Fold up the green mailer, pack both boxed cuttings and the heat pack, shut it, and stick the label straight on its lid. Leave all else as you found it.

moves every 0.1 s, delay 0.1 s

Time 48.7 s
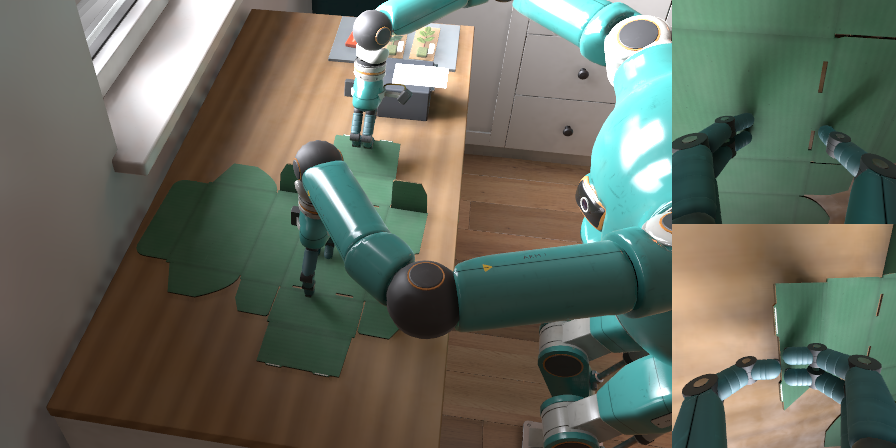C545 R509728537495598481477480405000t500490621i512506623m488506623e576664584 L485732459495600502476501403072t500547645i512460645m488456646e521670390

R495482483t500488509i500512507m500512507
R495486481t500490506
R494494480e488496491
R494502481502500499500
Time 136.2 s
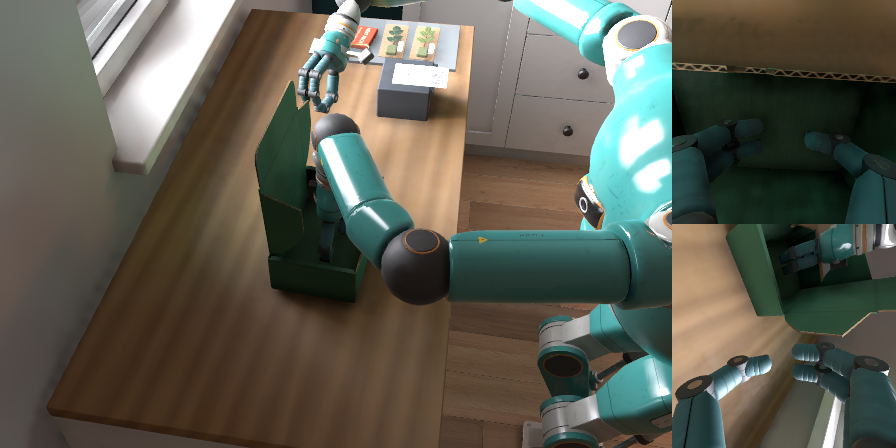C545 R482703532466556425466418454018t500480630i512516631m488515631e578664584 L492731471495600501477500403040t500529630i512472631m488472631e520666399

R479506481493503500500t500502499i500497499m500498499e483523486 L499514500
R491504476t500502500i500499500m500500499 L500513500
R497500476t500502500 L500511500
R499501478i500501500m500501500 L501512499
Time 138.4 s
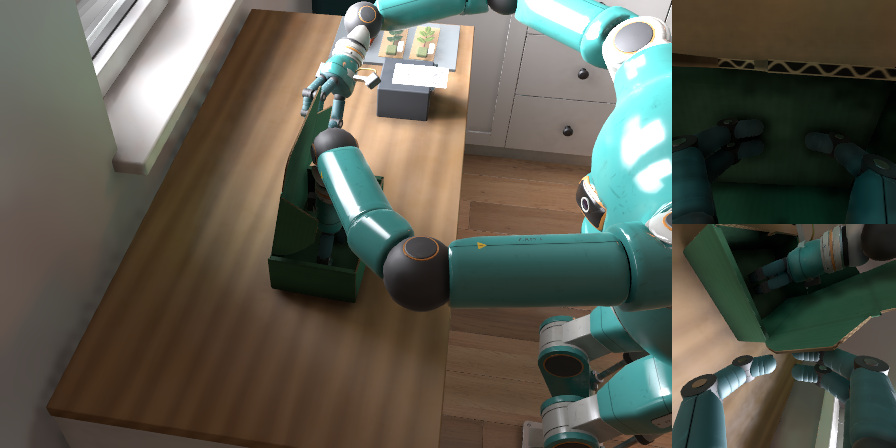C545 R487705517462550422466414461015t500483630i512516631m488515630e579671585 L492737472495600502477501403040t500529629i512472630m488472630e521670400

R512499487503500505500
R509498482503501506500
R504497476504501507500 Li500496505
R496495471506501509500
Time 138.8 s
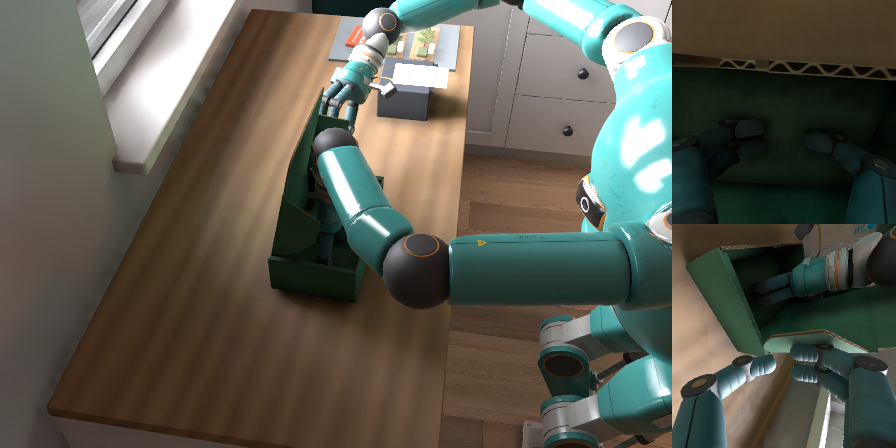C545 R492704511457550425473413458014t500483630i512514630m488515630e583668588 L492736472495600502476501403039t500529629i512473630m488473631e520669400

R488495468507502511500 Lt500499502i500495505
R481497469507502511500e477486486 Lm500497501
R477499473506501510500m500501501
R474501479506502508500
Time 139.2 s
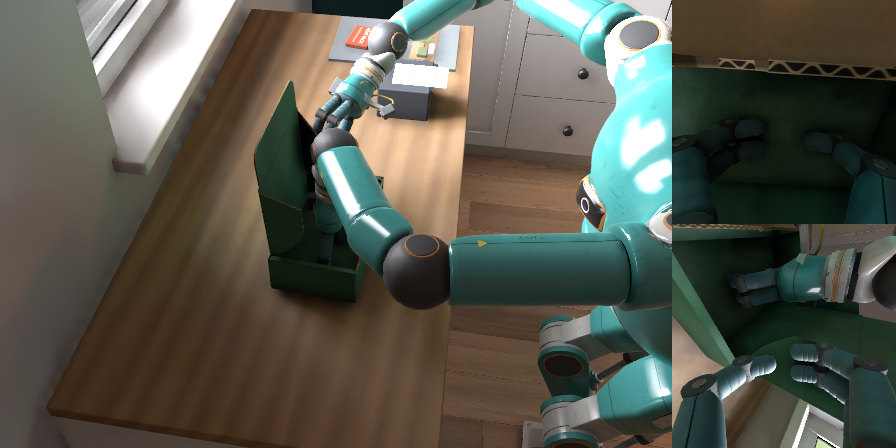C545 R486702497447549431487415450014t500484630i512515630m488514630e575663583 L492736472495600502476501403039t500529629i512473630m488472631e520669400

R474503486504502506500m500502502 Li500495505m500497501
R475504492503501503500
R480505497502501501500 Li500494505m500497501
R487502500
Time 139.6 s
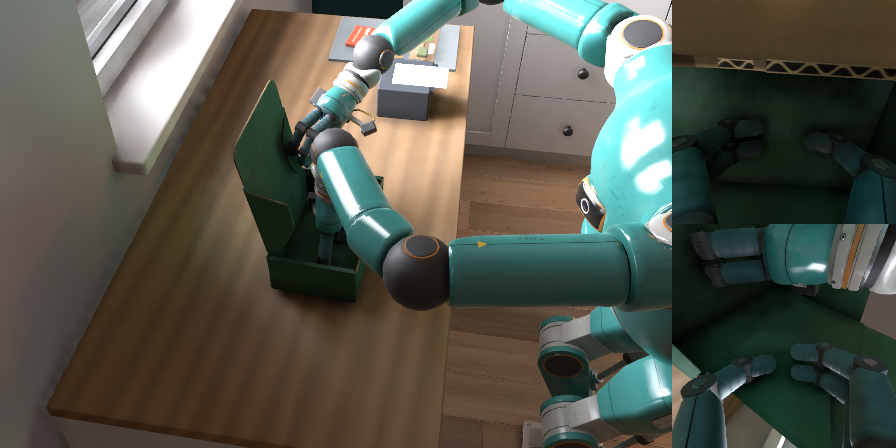C545 R477703493443549434491416446014t500484630i512515630m488514630e569662578 L492736472495600502477501403040t500529629i512472630m488472631e520669400

R502501501m500502502
R521501502m500503502e513486510
R533500504504498499500e519480513
R537498507510492497500e519481512 Lt500500502
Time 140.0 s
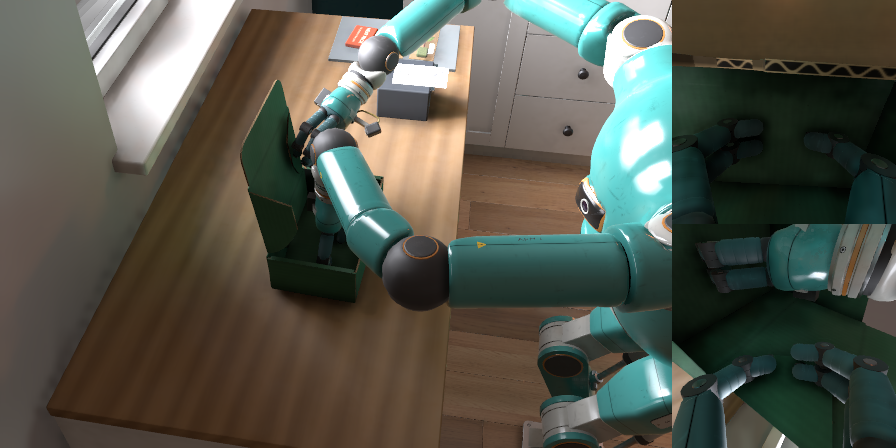C545 R484703494443550435491418444015t500484630i512515630m488516632e572658580 L492736472495600502477501403040t500528629i512472630m488471631e520669400

R534497509517486494500e512483507 Lm500498501
R530497511523482491500e505485501 Lt500501502
R528493511526479490500m500500499 Li500493506m500499501
R527493511526478490500m500499499
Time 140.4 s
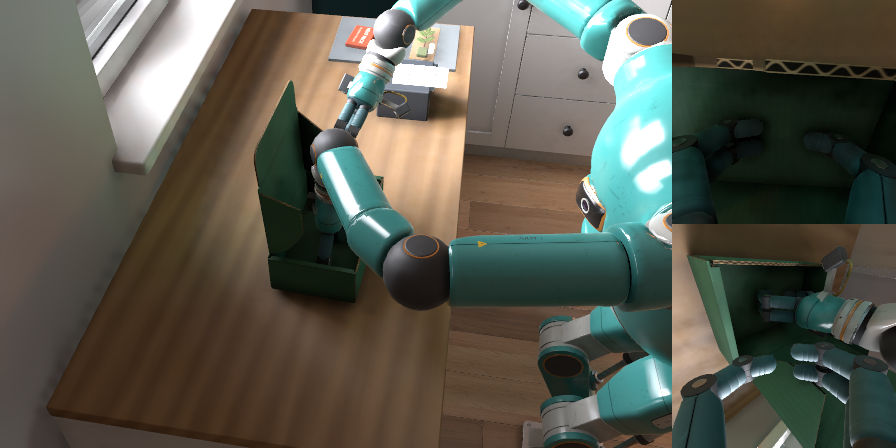C545 R497702498460571441498436423015t500484630i512515630m488516632e575653582 L492736472495600502476501403040t500528629i512472630m488471631e520669400

R528494511527478490500
R527494511527478490500
R524495514525484490500
R519496520520493490500e494483489
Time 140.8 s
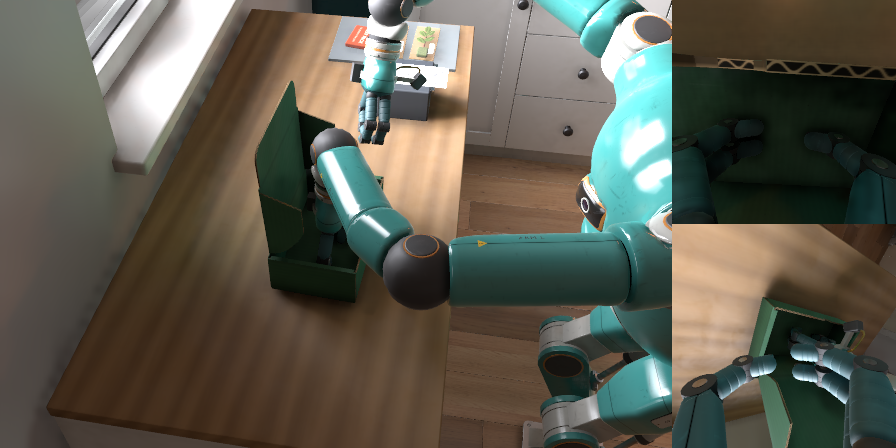C545 R509699504486593466519469407015t500484630i512515630m488516631e571645577 L492736472495600503476501403040t500529629i512472630m488471631e520669400

R513497526513507491500e504486498 Lt500501503i500492506m500499501
R507498533507522493500e513491507
R503500538503531495500e519495513
R500499540501534496500 Lt500502503
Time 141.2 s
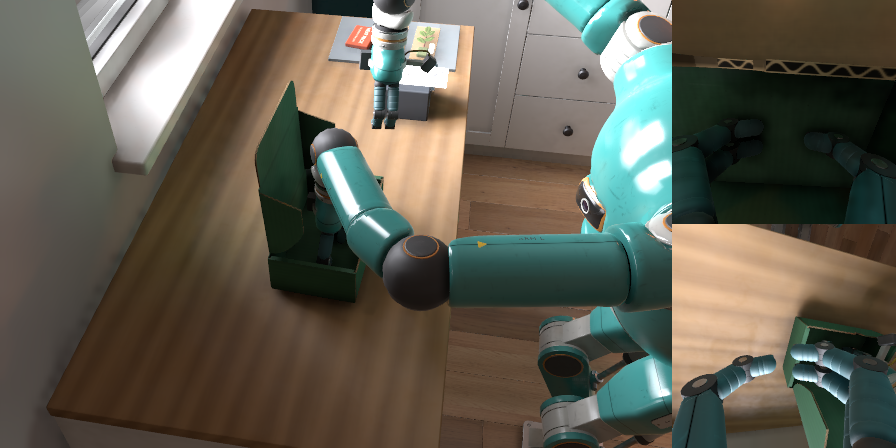C545 R515698516493598484498484401015t500484630i512515630m488516631e572640576 L492736472495600503476501403040t500528630i512472630m488471631e520669400

R500500540501535495500 Lt500502502
R500500540501535495500 Li500491506m500500501
R499500540502535496500 Lm500500501
R499500540502534496500 Lt500502502m500500501
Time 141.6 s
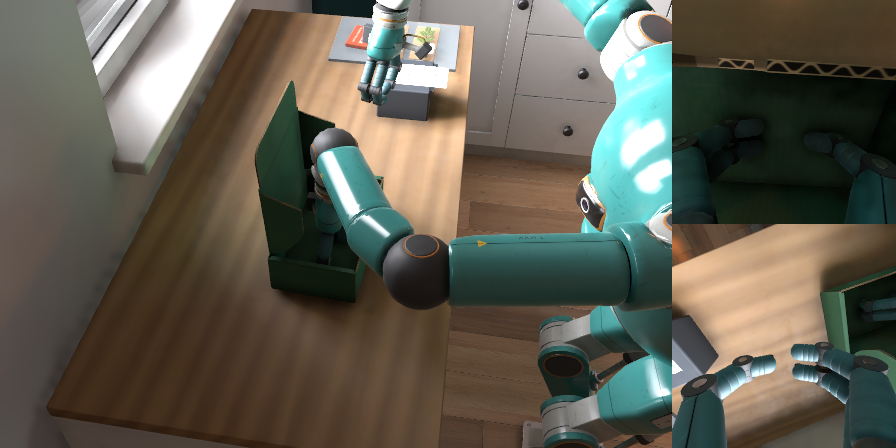C545 R515697536492599490442487419015t500484630i512515630m488516631e582639582 L492736472495600503476501403040t500529630i512473630m488472631e520669400

R499499540501534495500e513497506 Lm500499500
R500499540501534495500e512497505 Li500490506m500499500
R500499539502535496500e510498504
R499500539502534496500 Lm500499500
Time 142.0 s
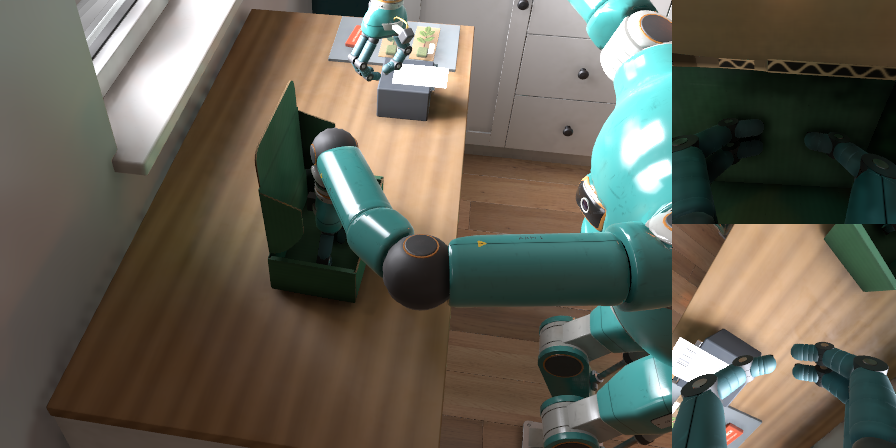C545 R516696551494600495412492453015t500484630i512515630m488516631e586638584 L492736472495600503476502403040t500529629i512473630m488472631e520669400

R499499539502534496500 Li500489506m500500501
R499500538501533496500 Lm500501500
R499500533501528497500
R499501525501521497500
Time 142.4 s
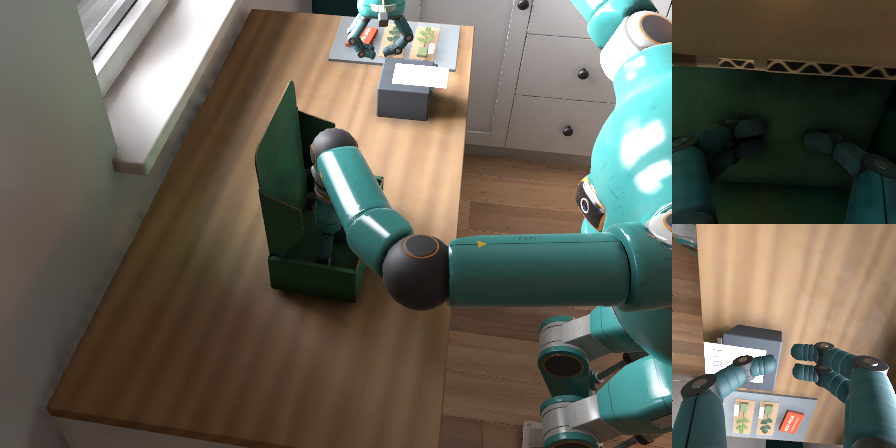C545 R516696568498600499400498501015t500484630i512515630m488516631e589639586 L492736472495600503476502403040t500529629i512473630m488472631e520669400

R499501515501513498500 Lt500502502i500488506
R499501506
R498501502500501500500
R498501500
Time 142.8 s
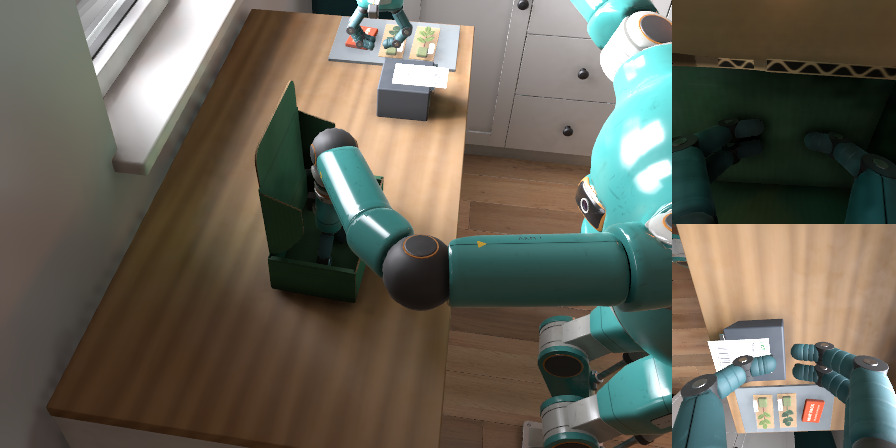C545 R516696573500600500402500517015t500484630i512515630m488516631e589639586 L492736472495600503476502403040t500529629i512473630m488472631e520669400

Li500488506
L501508498i500487506
L503496498
L505478498t500503502
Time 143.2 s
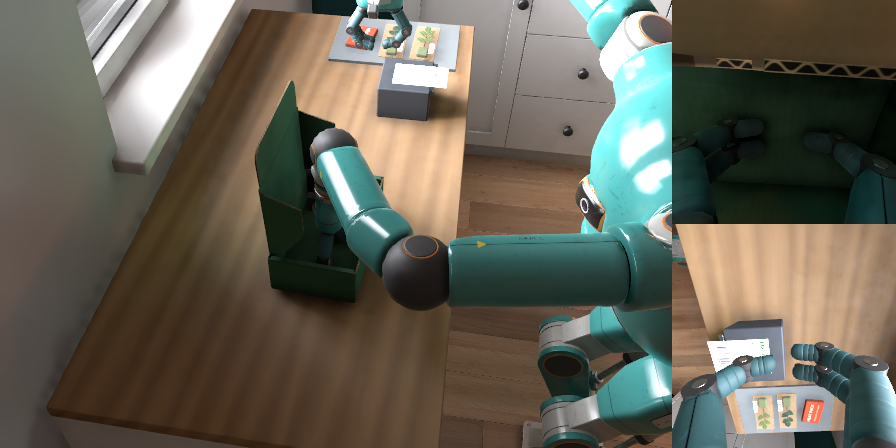C545 R516696573500600500402500517015t500484630i512515630m488516631e589639586 L492736471496600502477501403041t500529630i512471631m488472631e520669400

L506458499t500500499
L506448497t500499498i500506497
L507450493i500510495e502470492
L506458481502500500500t500499499i500510495e503475479
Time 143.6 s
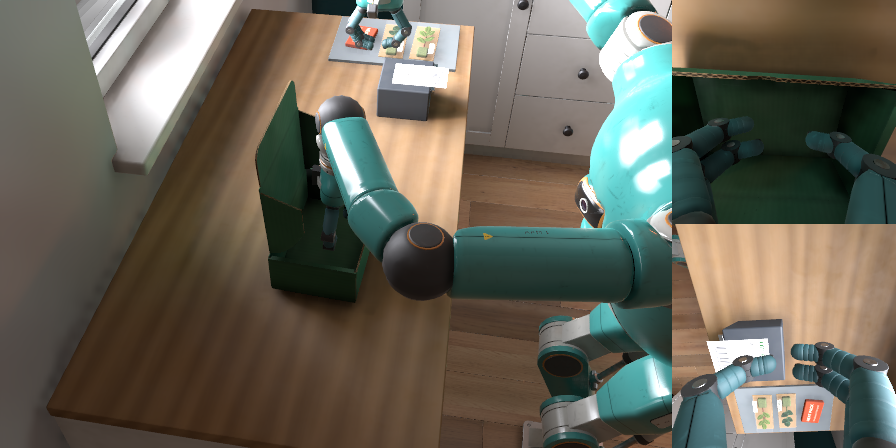C545 R516696573500600500402500517015t500484630i512515630m488516631e589639586 L495716470495600502477501403044t500530630i512467633m488472631e521658397

L505468466505500500500
L505477455508501500500
L504480450509501500500i500501500
L503483448508501500500
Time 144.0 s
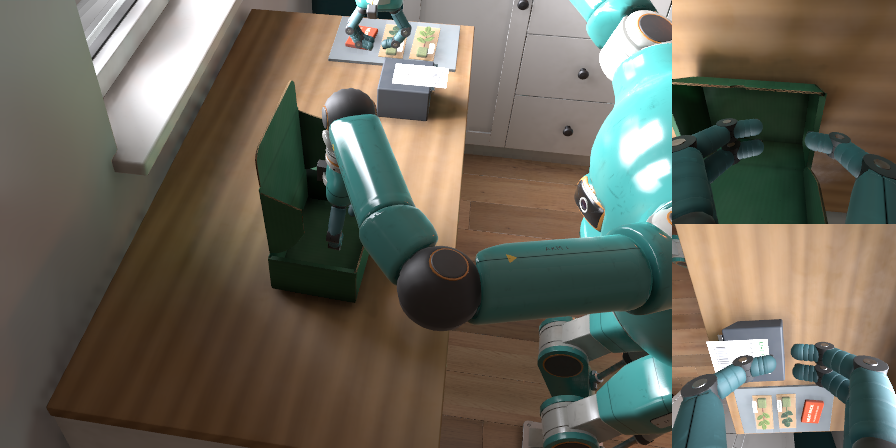C545 R516696573500600500402500517015t500484630i512515630m488516631e589639586 L496705455494599511476509403041t500529629i512472630m488472631e524654381

L500487448507500501500
L496491448505500503500e527495450
L492496447503500504500e530494456
L489499448502500506500e531495461
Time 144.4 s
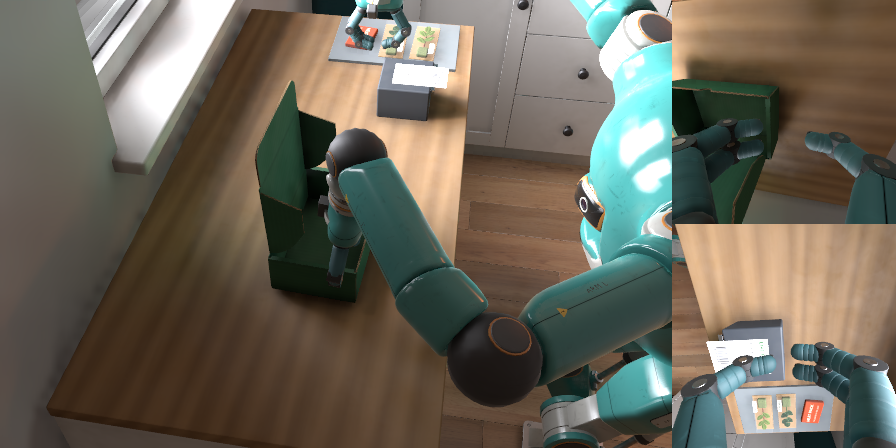C545 R516696573500600500402500517015t500484630i512515630m488516631e589639586 L495699432490597520475517405041t500529629i512472631m488472631e535653356

L487501448502500506500e532495465
L487501447502500506500
L487500447501500506500
L487501448501500507500
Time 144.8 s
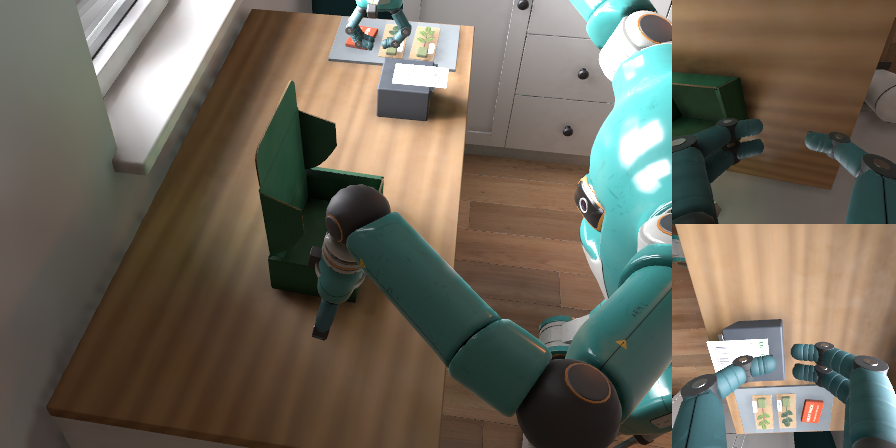C545 R516696573500600500402500517015t500484630i512515630m488516631e589639586 L489699406480595523473517405040t500529629i512472631m488472631e553650338

L487500449502500507500
L490500456501500505500
L492500466501500504500
L494500480501500503500
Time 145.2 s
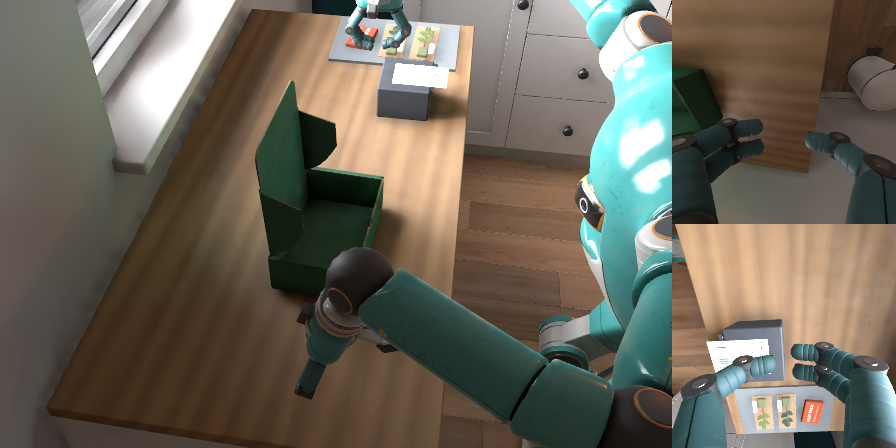C545 R516696573500600500402500517015t500484630i512515630m488516631e589639586 L485699388473593525471517406040t500529629i512472631m488472631e562648332

hold
L500500499
hold
hold
hold
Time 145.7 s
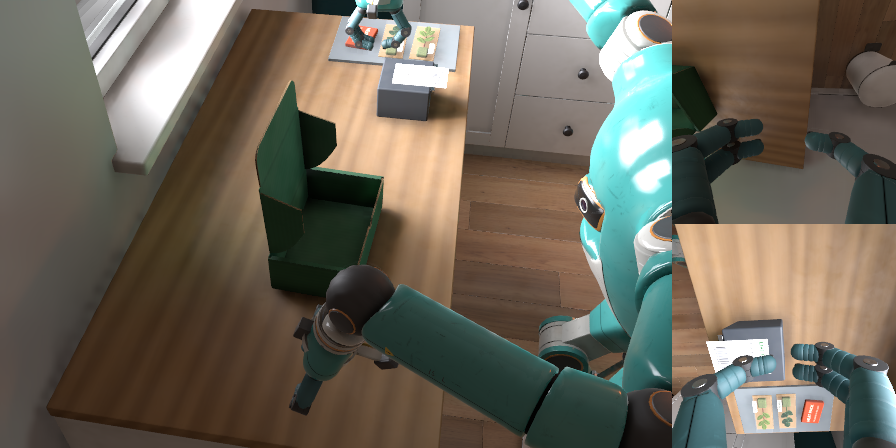C545 R516696573500600500402500517015t500484630i512515630m488516631e589639586 L484699384471592525471517406040t500529629i512472631m488472631e565647330

hold
L501500501
hold
L501499500
hold
L500500500
